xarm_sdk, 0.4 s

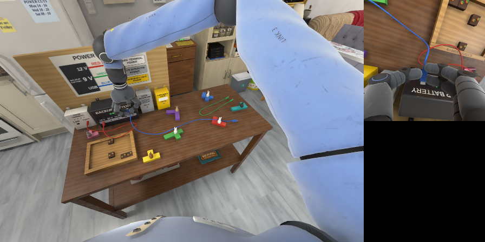R 668 318 138, 3 10 -99, -55 83 7, 6, tips 0 -16 159, 15 9 160, -15 14 160. Base. Head 2 48. Camera 136 2 681, 66 2 -75, 3 -100 0
arm.set_servo_cartesian([668.3, 317.9, 137.7, 176.2, 4.8, -146.8])
arm.set_gripper_position(33)
arm.move_thumb(0.0, -16.5, 158.9)
arm.move_index(15.2, 9.4, 160.0)
arm.move_middle(-15.2, 14.3, 160.3)
base.move(0.0, 0.0, 0.0)
head.move(1.6, 48.5)

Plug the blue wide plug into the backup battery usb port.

arm.set_servo_cartesian([665.7, 354.8, 66.2, 176.3, 2.1, -156.1])
arm.set_gripper_position(0)
arm.move_thumb(0.0, -0.9, 149.4)
arm.move_index(15.2, -2.8, 152.6)
arm.move_middle(-15.2, 0.2, 153.1)
base.move(0.0, 0.1, 0.0)
